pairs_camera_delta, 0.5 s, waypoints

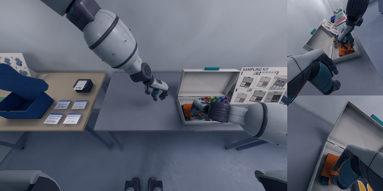R 352 128 688, 0 64 77, 23 -75 63, 5, tips 21 40 153, 24 76 155, 9 54 93. L 102 17 644, 0 64 77, -94 27 -22, 21, tips 22 -37 153, 30 -79 155, 6 -78 154. Base. Head 0 50. Camera 671, 0 -64 -77

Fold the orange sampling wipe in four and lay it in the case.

R: position x=-1 y=+8 z=+12 rotation rx=-0.4 ry=+3.6 rz=+4.0 grip=-1 thumb thumb_x=+0 thumb_y=+0 thumb_z=+0 index index_x=+0 index_y=+0 index_z=+0 middle middle_x=+0 middle_y=+0 middle_z=+0 | L: position x=+0 y=+0 z=+0 grip=-1 thumb thumb_x=+0 thumb_y=+1 thumb_z=+0 index index_x=+0 index_y=+0 index_z=+0 middle middle_x=+0 middle_y=+0 middle_z=+1 | base forward=+0 left=+0 turn_left=+0.0 | head pan=-0.1 tilt=+0.0
